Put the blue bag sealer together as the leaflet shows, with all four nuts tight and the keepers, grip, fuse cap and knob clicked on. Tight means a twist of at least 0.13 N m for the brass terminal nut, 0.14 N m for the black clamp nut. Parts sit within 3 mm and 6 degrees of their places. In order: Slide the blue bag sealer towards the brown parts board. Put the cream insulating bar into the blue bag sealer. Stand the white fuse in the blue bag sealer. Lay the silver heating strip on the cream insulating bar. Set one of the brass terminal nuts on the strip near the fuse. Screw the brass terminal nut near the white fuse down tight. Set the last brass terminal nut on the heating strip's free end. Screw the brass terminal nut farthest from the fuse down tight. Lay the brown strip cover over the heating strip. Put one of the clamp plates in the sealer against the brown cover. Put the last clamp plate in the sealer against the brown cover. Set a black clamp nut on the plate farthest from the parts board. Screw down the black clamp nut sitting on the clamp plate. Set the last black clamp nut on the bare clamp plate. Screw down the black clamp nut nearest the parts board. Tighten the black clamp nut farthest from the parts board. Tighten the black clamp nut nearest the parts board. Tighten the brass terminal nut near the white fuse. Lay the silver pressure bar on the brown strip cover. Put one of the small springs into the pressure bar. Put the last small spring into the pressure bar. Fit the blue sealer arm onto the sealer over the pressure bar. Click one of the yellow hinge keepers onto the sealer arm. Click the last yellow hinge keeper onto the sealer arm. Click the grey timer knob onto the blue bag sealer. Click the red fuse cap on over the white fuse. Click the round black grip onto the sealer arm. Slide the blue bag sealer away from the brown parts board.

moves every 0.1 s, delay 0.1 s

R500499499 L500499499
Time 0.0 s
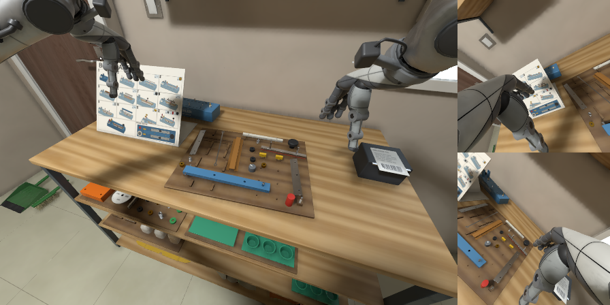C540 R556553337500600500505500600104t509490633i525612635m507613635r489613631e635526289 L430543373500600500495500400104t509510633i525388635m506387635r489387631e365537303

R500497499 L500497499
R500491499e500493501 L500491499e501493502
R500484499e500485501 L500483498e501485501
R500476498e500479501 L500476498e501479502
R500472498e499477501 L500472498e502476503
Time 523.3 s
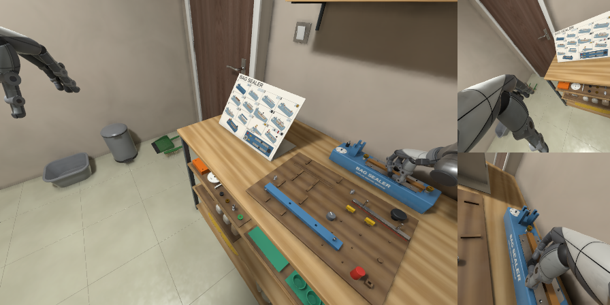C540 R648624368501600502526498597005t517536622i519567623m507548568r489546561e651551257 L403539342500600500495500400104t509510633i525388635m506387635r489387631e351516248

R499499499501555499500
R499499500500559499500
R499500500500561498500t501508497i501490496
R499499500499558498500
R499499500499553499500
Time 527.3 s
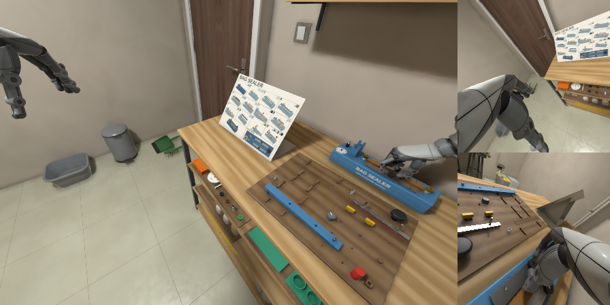C540 R648624369496600502413496549012t516531622i518570623m507547580r489544571e644564278 L404539342500600500495500400104t509510633i525388635m506387635r489387631e351516247

Rt500504500i500495500
Rt500501500i500499500
Rt500504499i501495498m500500498r500500499
Rt501508498i502492496m500500496r500500497
Rt501509497i502491496
R499499498500505500500t501510497i502490496m500500497r500500497
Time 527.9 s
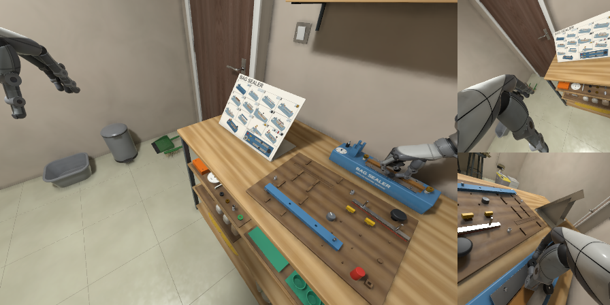C540 R648624369496600502413496549006t517534622i519566624m507547578r489544570e644564278 L404539342500600500495500400104t509510633i525388635m506387635r489387631e351516247

R500499498500520499500t500509497i501490496m500500497r500500497
R500499498500534499500t501509497m500500497r500500497
R501498497500541500500t501509497m500500497r500500497e514477462
R501499498501542500500t501509497m500500497r500501497 Le498504505
R501499498501541500500e506470475
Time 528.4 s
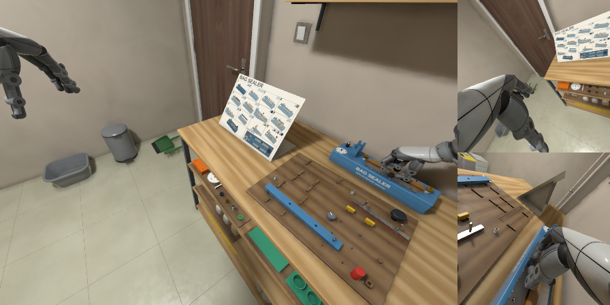C540 R648625369498600502440497580005t517535622i518565623m507547573r489544565e649559266 L404540342500600500495500400104t509510633i525388635m506387635r489387631e352515247

R499501498501538500500t500507498i501492497m500500497r500501497 Le498508507
R499500498501536500500
R498501497502536500500t500505499i501496499m500501499r500501499
R498502497502540500500t500504499i501497499m500501502r500500502
R498502498501544500500
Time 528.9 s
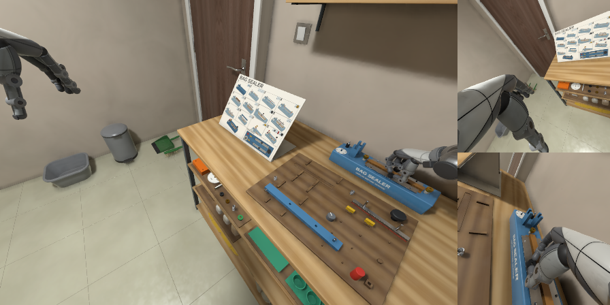C540 R648624369501600503504497600004t517536622i519565623m507547569r489545561e652549257 L404540342500600500495500400104t509510633i525388635m506387635r489387631e351516248

R499502499501550500500t500502499m500500503r500499503
R499502499500555499500t500502499e493526528
R499502500500559499500
R499501500500560499500t500503500i500496499m500500501
R498501499499558499500
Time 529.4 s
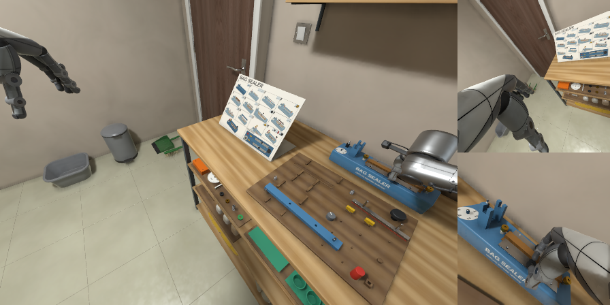C540 R648624369503600503581496559005t517535621i519565623m507548572r489544565e649560266 L403539342500600500495500400104t509510633i525388635m506387635r489387631e351517249

R498501500498553499500e474524551
R498501500498540499500
R499501499499522499500
hold
hold
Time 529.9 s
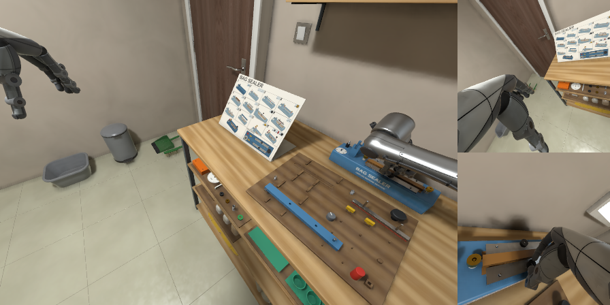C540 R648624368504600500599496484005t517535622i519565623m507548573r489544565e640570285 L404540342500600500495500400104t509510633i525388635m506387635r489387631e351516248

R500502499
Rt500502499i500498499
R500502499499499500500t500501500i500499500
R500502499499497500500t500499500i500501500
R500501499500496500500
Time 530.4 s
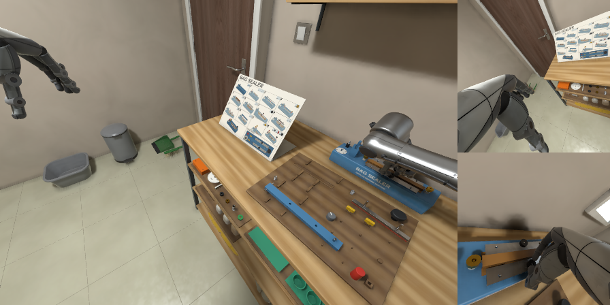C540 R648624368504600499599496485005t517535622i519565623m507548573r489544565e640570285 L403540342500600500495500400104t509510633i525388635m506387635r489387631e351516248

R500501499500488500500t500498500i500501500
R500501499500475500500i500502500
R500500499500461500500t499496500i499504500
R501499498501450501500e521477457
R501498498501443501500t500498500i500502500
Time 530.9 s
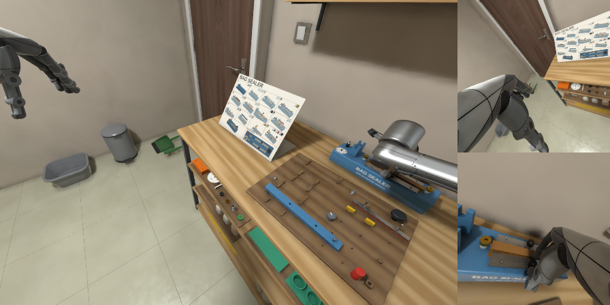C540 R648625368504600500593496537012t516531622i518570623m507548573r489544565e647564272 L404540342500600500495500400104t509510633i525388635m506387635r489387631e351516247

R501498498501441501500m500500503r500499503
R500499499501442501500m500499505r500499505
R500498500501446501500m499499505r500499505
R501498500501450501500m499500503r500500503e502473488
R501498499502457502500m500500502 Le499506505
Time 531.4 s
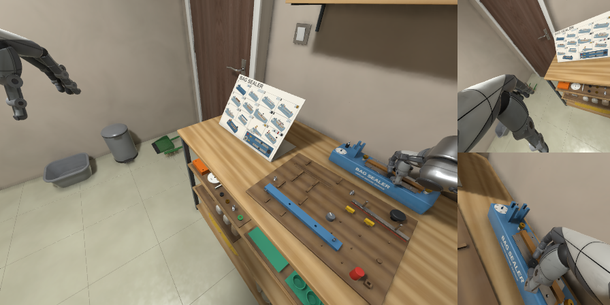C540 R648626368502600502520498598012t516530622i518571623m507547579r489543570e651552257 L403540342500600500495500400104t509510633i525388635m506387635r489387631e351516248

R502496500502463502500i499501501r500500501
R501497500501467501500
R500496501501466500500
R499498501500462500500e497530518 Le499503504
R498498500500459501500e494542524
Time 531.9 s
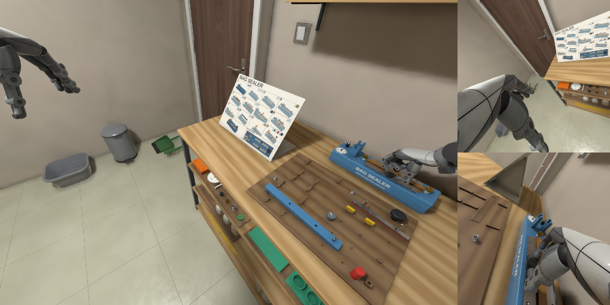C540 R649624369500600504463496593012t516530622i518572624m507547580r489543571e651548260 L403539342500600500495500400104t509510633i525388635m506387635r489387631e351516248

R499500499499458502500
R499499500499457501500
R498498500499466501500
R497498499499483501500
hold
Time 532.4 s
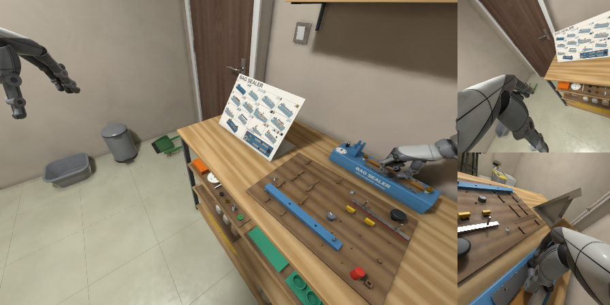C540 R648624369496600503414495550012t516530622i518572624m507547580r489543571e645564276 L403540342500600500495500400104t509510633i525388635m506387635r489387631e351516247

hold
hold
hold
Rt500501501i500497500
Rt501504501i501494500
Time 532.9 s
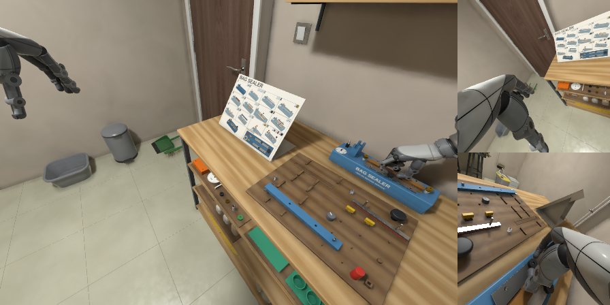C540 R648624369496600502413496550012t516530622i518572624m507547580r489543571e644564278 L403540342500600500495500400104t509510633i525388635m506387635r489387631e351516248

hold
Rt501505500i501494500
Rt500502499i500497498
Rt501505498i501494497m500500499r500500499
Rt501509497i502490495m500500497r500500497
Rt501510497i502489495m500500496
R500498499500503500500t501510497r500500497
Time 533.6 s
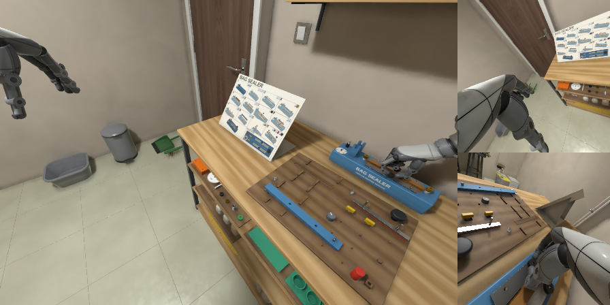C540 R648624369496600502413496550006t517535622i519567624m507547578r489543569e644564277 L403540342500600500495500400104t509510633i525388635m506387635r489387631e351516247

R500499498500517500500t501509497m500500497r500500497
R500499498500533499500t501509497m500500497r500500497
R500499497500541499500t501509497m500500497r500500497e515476460
R501499497501543500500t501509497m500500497r500501497 Le499504504
R501499497502542500500t501509497m500500497r500501497e507469473
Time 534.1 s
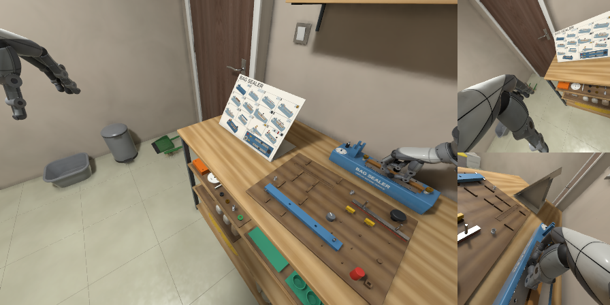C540 R648625369499600502445498583004t517536622i518566623m507547573r489543564e649560266 L403540342500600500495500400104t509510633i525388635m506387635r489387631e351516247

R499500498501539500500t500508498i501491497m500500497
R499500498501536500500t500507498m500501498r500501498
R498502497501535501500t500505498i501494498r500502499
R498502497501539500500
R498502498501545500500t500503499i501496499m500500501r500500501
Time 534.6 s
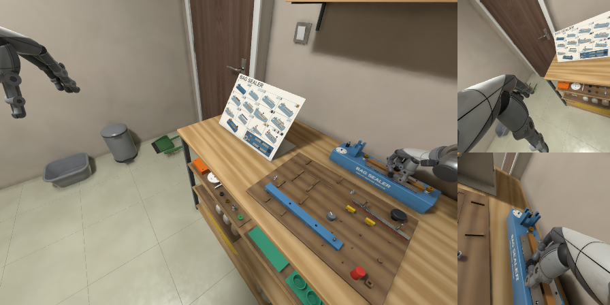C540 R648623368500600503509497600004t517536622i518565623m507548569r489546561e652549257 L403539342500600500495500400104t509510633i525388635m506387635r489387631e351516248

R498502499501550500500t500503500m500500503r500499503e497522515
R499503499501555500500
R499503499500559499500
R499503500499561499500e482531549
R499503500499558499500t500503499m500500502r500500501
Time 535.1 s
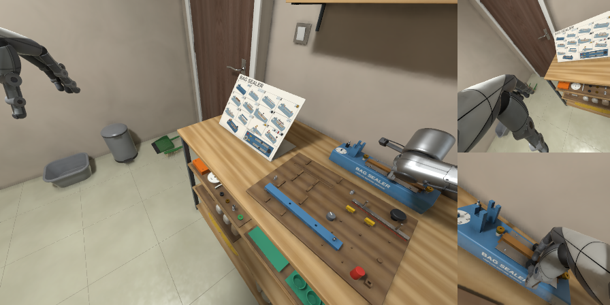C540 R648623368503600503587496550004t517536622i519565623m507548572r489545564e650560266 L404539342500600500495500400104t509510633i525388635m506387635r489387631e351516248

R498503500498553499500
R498503500498540499500
R499503500498521499500
R499503499499507500500
R500503499
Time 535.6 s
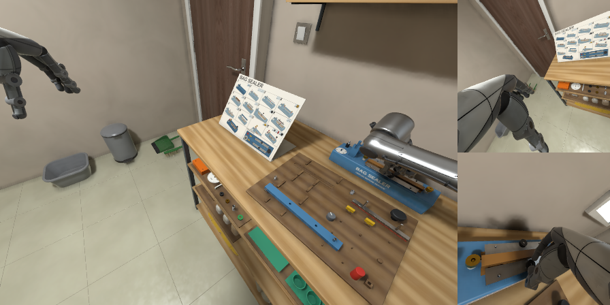C540 R648623368504600499599496485005t517535622i519564623m507548574r489545565e640570285 L404540342500600500495500400104t509510633i525388635m506387635r489387631e352516248

hold
R500503499499499500500t500503500i500499500
Rt500501500i500499500
R500503500500498500500t500499500i500501500
R500503500500496500500
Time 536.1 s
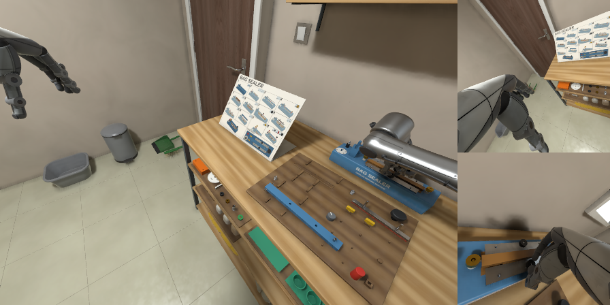C540 R648623368504600499599496485005t517535622i519565623m507548574r489545565e640571285 L404540342500600500495500400104t509510633i525388635m506387635r489387631e352516248

R500502499500488500500t500498500i500502500
R500501499500474500500t500498500
R500500498500460500500t499496500i499504500e518483468
R501499498500450501500
R501499498500444501500t500499500i500503500
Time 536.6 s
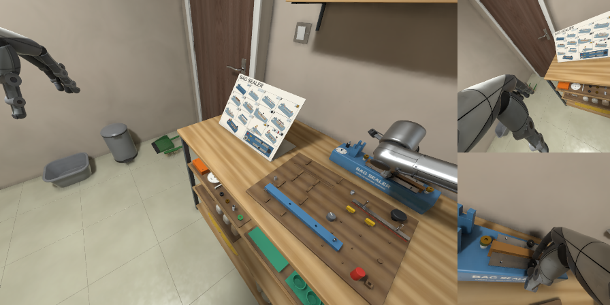C540 R648625368505600500596495528011t517531622i518569623m507548574r489545565e644567276 L404540342500600500495500400104t509510633i525388635m506387635r489387631e351515247

R501499498501441501500m500500503r500499503
R500499499501442501500i500501500m500499505r500499505e512470464
R500498499501447501500r500499505
R500497500502452501500t500499500m500500503
R501498500502458502500e499480499
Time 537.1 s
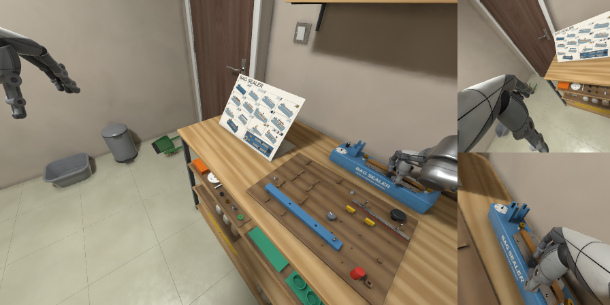C540 R648625368503600502529497596012t516531622i518571623m507547578r490544570e651553258 L403539342500600500495500400104t509510633i525388635m506387635r489387631e351516248

R502498500501463501500r500500501 Le499504504
R502497500501466501500
R501497500500465501500e498512514
R499498501500462501500e497533517 Le499502503
R498498500500459501500e494543524
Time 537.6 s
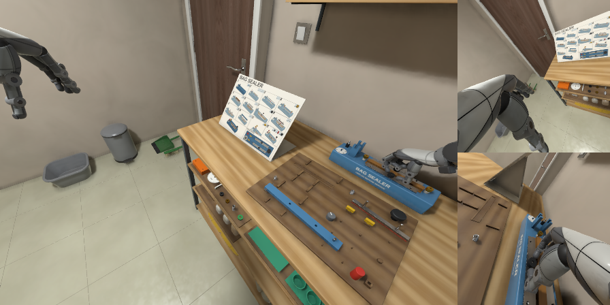C540 R649625369500600503463497593013t516530622i518571623m507547580r489544571e651549260 L403540342500600500495500400104t509510633i525388635m506387635r489387631e351516248

R499499500500457501500
R499499500499456501500
R497499500499466501500
R497499499499483500500
R499498498499495500500
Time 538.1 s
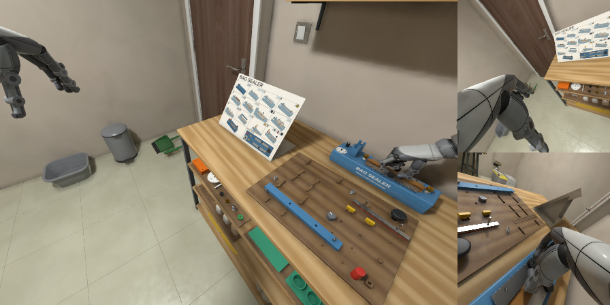C540 R648624369496600503413495550013t516530622i518571623m507547580r489544571e645564276 L403539342500600500495500400104t509510633i525388635m506387635r489387631e351516248

hold
hold
Ri499501500
Rt501503501i500497501
R499499499t500504501i500496501
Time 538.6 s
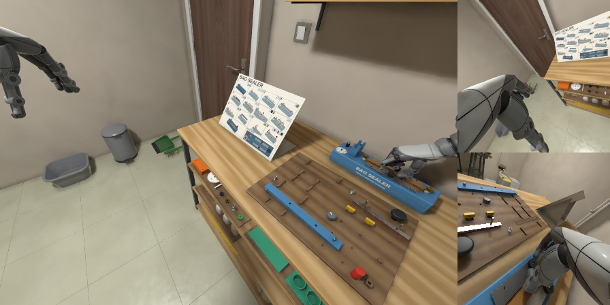C540 R648624369496600502413496548013t516530622i518572623m507547580r489544571e644564278 L403539342500600500495500400104t509510633i525388635m506387635r489387631e351516248

Rt501505500i501495500
Rt501506500i501494500
Rt501506500i500499500
Rt500503499i500497498
Rt500506497i501493496m500500498r500500497
Rt501509496i502489495m500500496
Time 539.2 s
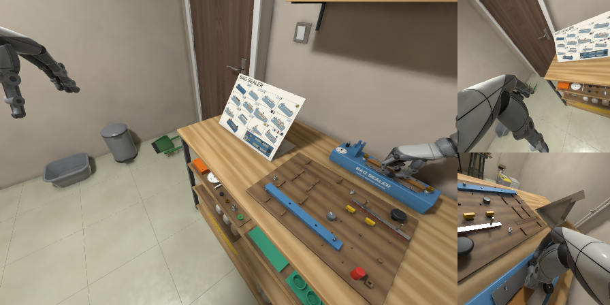C540 R648624369496600502413496548006t517535623i518568624m507547580r489544571e644564278 L403539342500600500495500400104t509510633i525388635m506387635r489387631e351516248

R499499499500511500500t501509497r500500497
R499498498500527500500t501509497m500500497r500500497
R500498497500538499500t501510497m500500497r500500497e516480460
R500499498500543499500t500510497m500500497r500500497e513471464
R500499498501543500500t500509497m500500497r500501497 Le499503504
